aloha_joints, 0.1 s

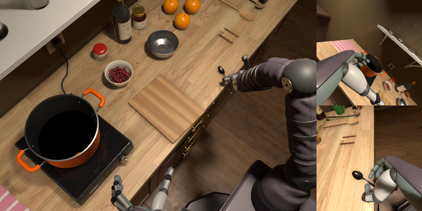R joints -26 28 -59 131 14 -10 83, 478 -463 13, 67 21 -71, -19 -88 -44, 7, tips 16 25 122, 16 59 123, 6 35 79, -9 32 70, -22 31 62. L joints 22 -51 30 138 20 23 65, 405 174 406, 64 -67 -38, -66 -73 16, 114, tips 15 24 137, 21 -109 141, 4 -109 141, -13 -110 136, -28 -111 118. Torso joints 535. Camera 272 324 1190, 26 -37 -89, -78 -63 3
[0.378, -0.888, 0.525, 2.410, 0.351, 0.404, 1.129, 1.00, 0.015, 0.024, 0.137, 0.021, -0.109, 0.141, 0.004, -0.109, 0.141, -0.013, -0.110, 0.136, -0.028, -0.111, 0.118, -0.451, 0.491, -1.021, 2.295, 0.247, -0.176, 1.442, 0.06, 0.016, 0.025, 0.122, 0.016, 0.059, 0.123, 0.006, 0.035, 0.079, -0.009, 0.032, 0.070, -0.022, 0.031, 0.062, 0.535]

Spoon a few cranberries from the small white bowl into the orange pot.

[0.378, -0.889, 0.525, 2.410, 0.351, 0.404, 1.129, 1.00, 0.015, 0.024, 0.137, 0.021, -0.109, 0.141, 0.004, -0.109, 0.141, -0.013, -0.110, 0.136, -0.028, -0.111, 0.118, -0.450, 0.491, -1.021, 2.295, 0.247, -0.176, 1.442, 0.07, 0.016, 0.025, 0.122, 0.016, 0.059, 0.122, 0.006, 0.035, 0.080, -0.009, 0.032, 0.070, -0.022, 0.031, 0.062, 0.535]
